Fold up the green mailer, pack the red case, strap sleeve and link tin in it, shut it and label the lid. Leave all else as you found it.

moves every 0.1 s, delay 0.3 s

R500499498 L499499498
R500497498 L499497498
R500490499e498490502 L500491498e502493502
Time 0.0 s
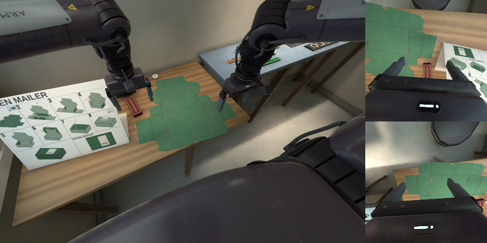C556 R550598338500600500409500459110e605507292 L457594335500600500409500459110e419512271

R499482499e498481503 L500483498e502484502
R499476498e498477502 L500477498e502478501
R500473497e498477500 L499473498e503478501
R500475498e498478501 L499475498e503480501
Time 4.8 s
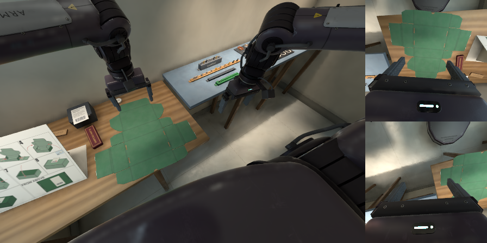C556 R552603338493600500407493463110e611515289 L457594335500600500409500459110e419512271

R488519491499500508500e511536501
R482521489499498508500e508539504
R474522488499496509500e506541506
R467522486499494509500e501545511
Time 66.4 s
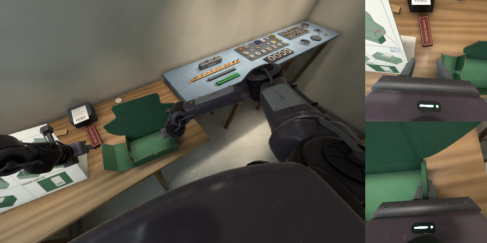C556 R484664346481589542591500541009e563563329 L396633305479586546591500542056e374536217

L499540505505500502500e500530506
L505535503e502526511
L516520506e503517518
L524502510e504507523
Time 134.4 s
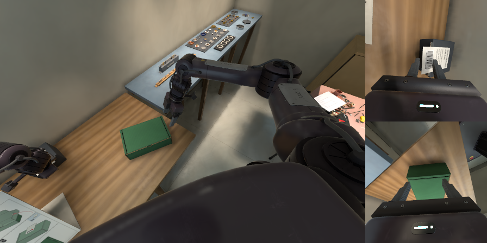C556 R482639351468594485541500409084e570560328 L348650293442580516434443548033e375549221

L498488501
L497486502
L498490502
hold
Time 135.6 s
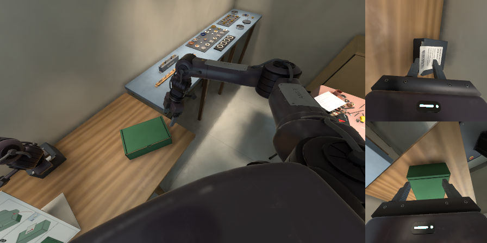C556 R482639351468594485541500409084e570560328 L346645295443580516434443548024e374546221

L500498500
hold
hold
R497501503494498497460 L500492500
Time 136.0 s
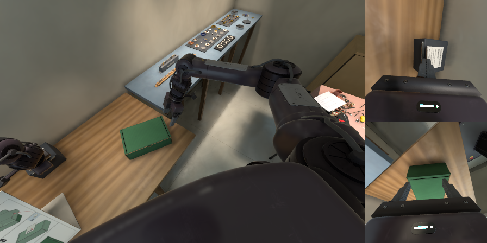C556 R482639351468594485541500409084e569560328 L346645295443580516434443548000e374546221

R492502506488497494460e455491509 L500483500
R489502507486497493460e441486509 L500469500
R492500507488497493500e438488505 L502455500
R496498504493498496460e457493500 L513453503
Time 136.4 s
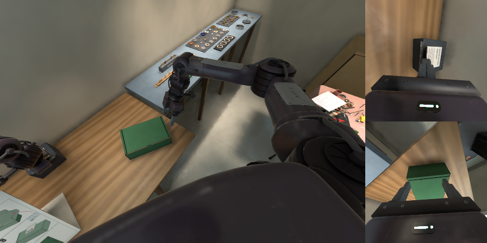C556 R480640352472593476543490410084e560558330 L345642295443580516434443548000e374545220

R500498500498500499468e483496499 L526461507500501501500
Re494499500 L539475512500502502500
L548488515500503502500
R502500500 L551495516501503501500e508493537
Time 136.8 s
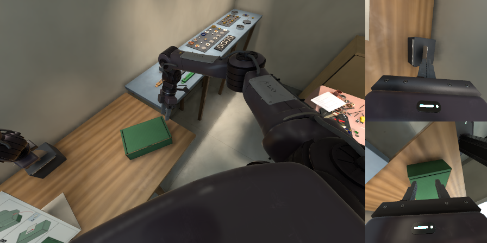C556 R478640354479591464544476413044e546555331 L351624297443580517434443549000e375540217

L551497515501503500500e512486540
L551497513501504501500e518478545
L551497512500504501500e525474549
L552497511500504501500e531471548
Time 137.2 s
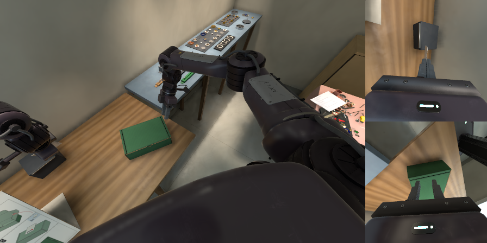C556 R478640355479591464544476413031e545555330 L372621303442579521438441551000e377535231

L552497511501504501500e537472547
L552498511501504501500e542476544
L552499511501504501500e545481541
L551500511501505501500e550482537
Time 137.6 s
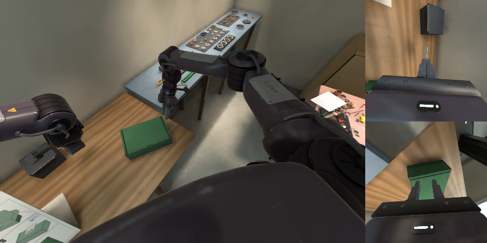C556 R478640355479591464544476413031e545555330 L394620309442577525442439554000e390523251

L551499512501505501500e549485531
L551499513501505500500e550491526
L551500514501506501500e548495522
R500499498 L550501516501507501500e547498518
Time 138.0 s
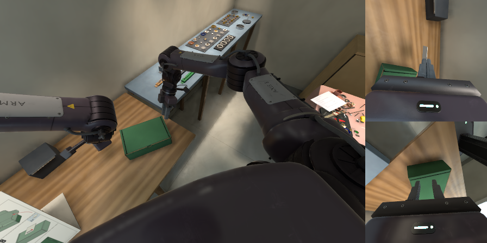C556 R478640354479591464544476413031e545555330 L416620314443576531447437557000e411515267

L549501518502508501500e543503515
L547502522502509501500e536508513
L545504526502510501500e532511511
L541509530503513501500e526516510
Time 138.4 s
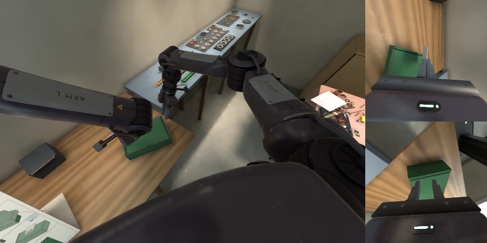C556 R478640354479591464544476413031e545555330 L438620322445574538454435561000e432513276

L535513530503515501500e513523510
L520510518502510500500e502519507
L505503505501504500500e499509503
hold
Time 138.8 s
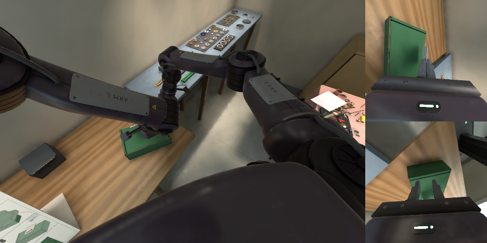C556 R477640354479591464544476413031e544555330 L456624335451572550467432566000e443520280

hold
hold
hold
hold
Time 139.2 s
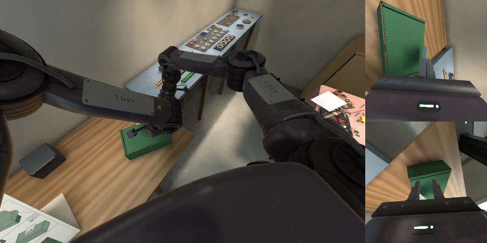C556 R477640354479591464544476413031e545555330 L458625337453572552470432567000e444522281

L497500498
hold
hold
hold
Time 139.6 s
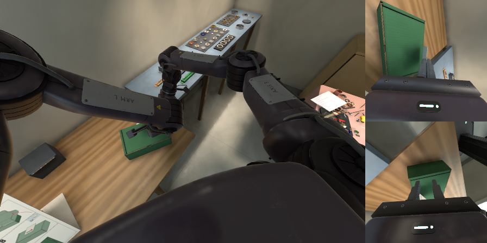C556 R477640354479591464544476413031e544555330 L457625337453572552470432567000e443522281

hold
L500510498e497514504
L501520497e494524506
L502524493500501500500e498525506
R498499497 L503522490
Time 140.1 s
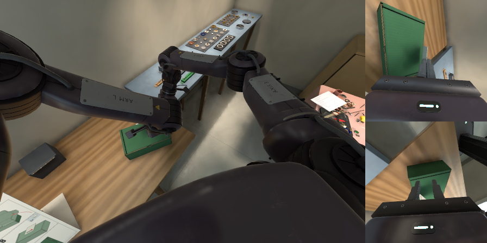C556 R477640354479591464544476413031e544555330 L457625337453571552470432567000e442524282

R492500493 L504521488e502521504
R485501489e486496499 L505520488e498525504
R475502486e479493498 L503518490e499522504
R467502484e472496496 L502516492
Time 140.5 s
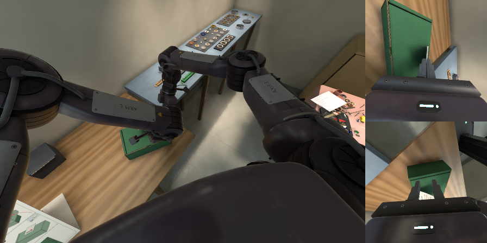C556 R477640354479591464544476413031e544555330 L458636334454572552471432567000e443534283

R463505482 L501512494
R465508482 L501507495e496512500
R473511485 L501503496e495509500
R482512490
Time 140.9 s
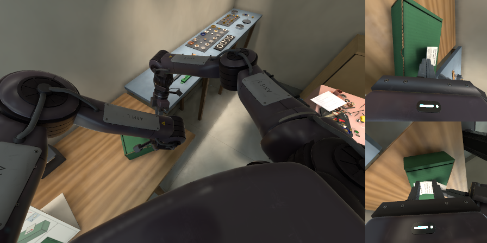C556 R465641348479591464544476413031e534554329 L460644330454572552470432567000e443541284

R492512495 L500499499
R499511497 L500500499500500500516
L500498499
L500497498
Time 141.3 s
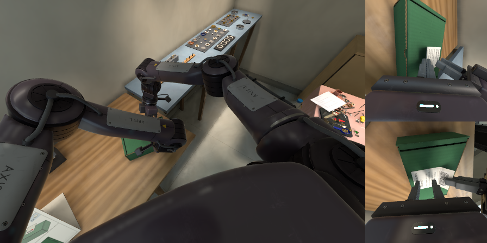C556 R455647344479591464544476413031e526557326 L461646330454571552471432567000e443543285

L500497498
L501497496
L503497492
L505498487
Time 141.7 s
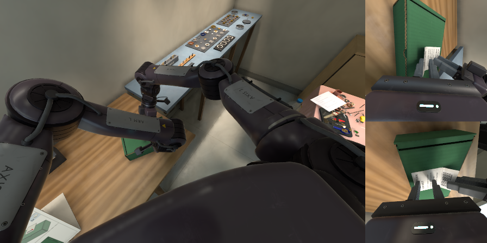C556 R454648344479591464544476413030e525558326 L460645330454571552471432567016e442543285

L507497483
R501503498501501500500 L505495481
R502506498508502502500 L491488478498499499500e488488498
R501507498516503506500 L476482476495499498540e477469495
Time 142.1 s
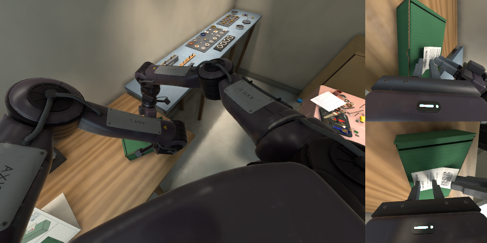C556 R454649344479591465544477413030e525558326 L462644326454572552471432567016e443543285

R501506498518504507500 L463479478492500496540e463455488
R501503498516504507500 L456479480489500495540e449456480
R502496497510502504500 L454482481486500494540e441467473
R502489495 L458484483486500494540e441474468
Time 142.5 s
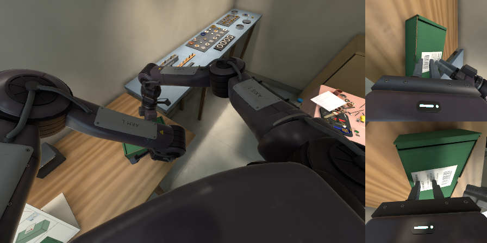C556 R454649344472594480542494410031e540559330 L456638317455575549469436570016e434531283

R505486486 L473490489491500496534e465486478
R512489474 L491496495
R514496474500500501500
R512505479
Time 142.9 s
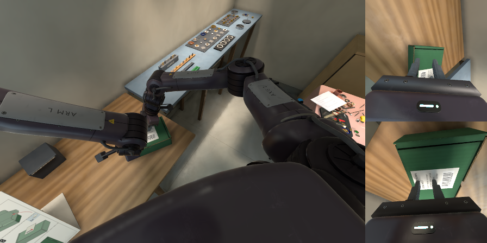C556 R455647342467594492540507408031e548558330 L438631310462586533464453581047e413520271

R506510488
R501510496
R499507499
R499505498
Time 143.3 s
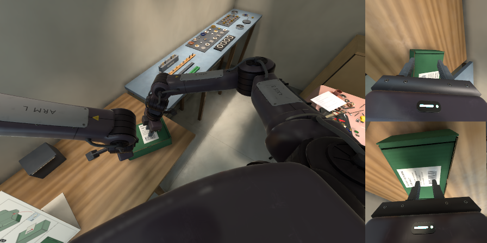C556 R459647332466594492540507408031e553560330 L437630309462587532464454581060e412519271

hold
R501499499
R500493499
R501485500
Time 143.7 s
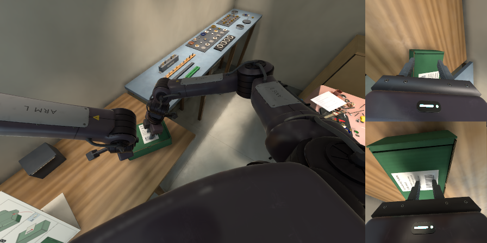C556 R460650332466594492540507408031e554561330 L437631309462587532464454581060e413519271

R508476502
R516472504
R513479503
R506492500
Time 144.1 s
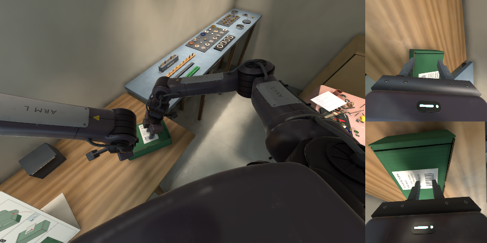C556 R460645332466594492540507408031e556559330 L437631309462587532464454581060e413519271

hold
hold
hold
hold
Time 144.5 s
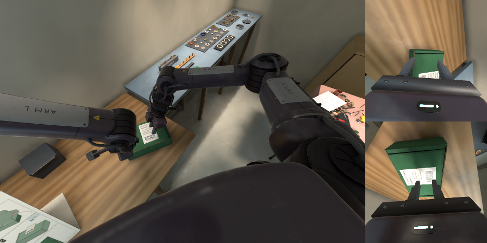C556 R464639334466594492540507408031e559556330 L437631309462587532464454581060e413519271

R520491505499500499529
R540483511 L500499499
R548479514499500500500
R544481512498499499500
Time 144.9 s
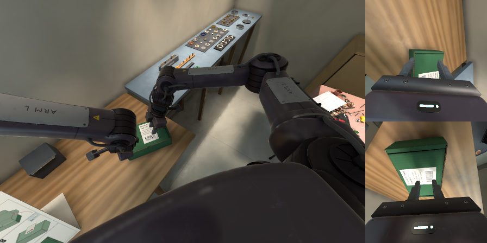C556 R465639334466594492540506409031e562555330 L437631309462587532464454581060e413519271

R527488507
hold
hold
hold
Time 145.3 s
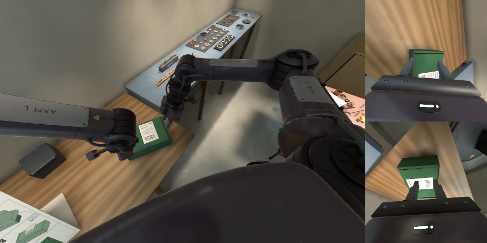C556 R484630340467594490540504409052e576551327 L437630309462587532464454581060e412519271

hold
R501499499
hold
hold
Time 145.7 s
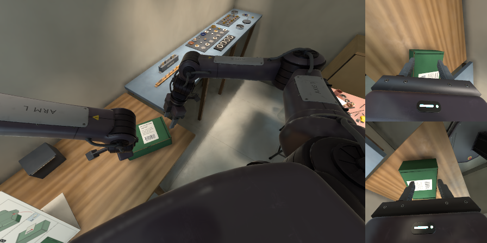C556 R485630340468594489541503409060e577551327 L437631309462587532464454581060e413519271

hold
hold
hold
hold
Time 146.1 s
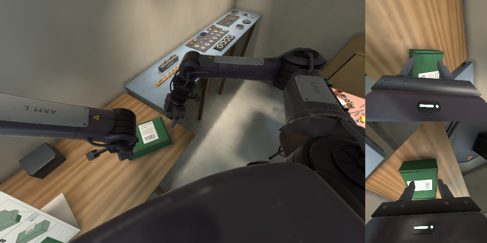C556 R485630340468594489541504409060e577551327 L437631309462587532464454581060e413519271

R500500499
hold
hold
R499499499
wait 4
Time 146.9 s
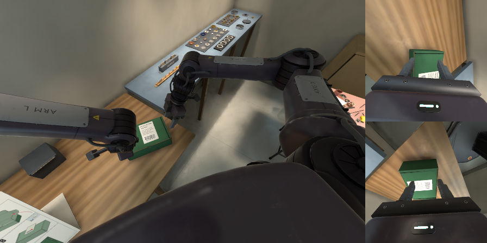C556 R484631340468594489541503409060e576551327 L437631309462587532464454581060e413519271

hold
hold
hold
hold
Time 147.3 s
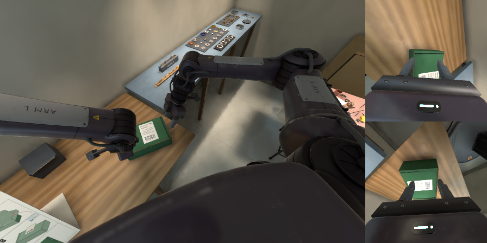C556 R484630340468594489541504409060e576551327 L437631309462587532464454581060e413519271

hold
hold
hold
hold
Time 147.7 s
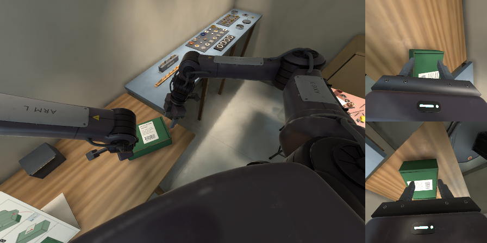C556 R484630340468594489541504409060e576551327 L437631309462587532464454581060e413519271

done
